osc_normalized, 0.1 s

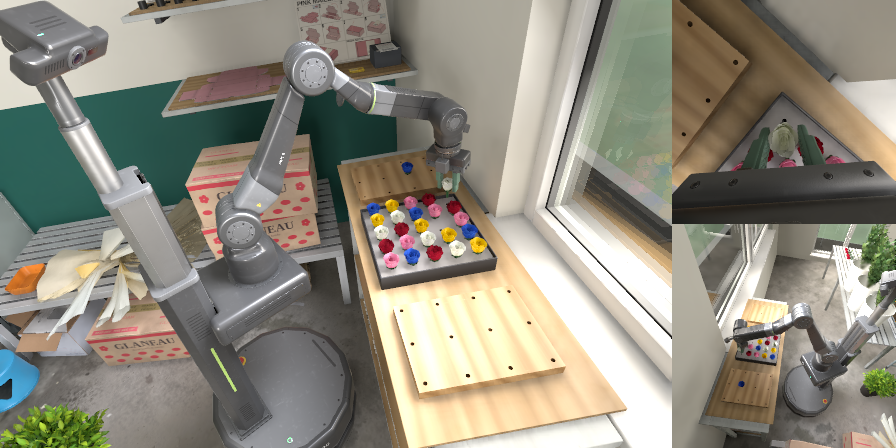R 611 -254 112, 12 3 -99, 26 -97 0, 35. Base. Camera -156 -852 751, 41 67 -62, 79 -60 -12

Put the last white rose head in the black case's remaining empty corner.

[0.000, -0.001, -0.063, 0.000, 0.000, 0.000, 0.40, 0.000, 0.000, 0.000]
